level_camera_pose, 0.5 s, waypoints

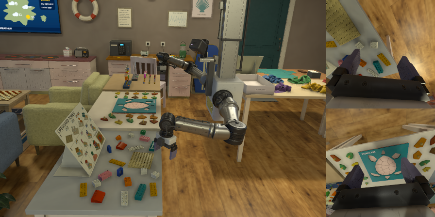R 10 540 2157, 0 100 0, 1 0 -100, 94. L 26 679 1162, -4 100 8, 74 9 -66, 94. Base. Camera 832, 1 36 93, 100 -2 0
R502635789500600500501500400094 L506670540496600508574509434094 B500500500

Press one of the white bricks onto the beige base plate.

L495680541500600500584500446094
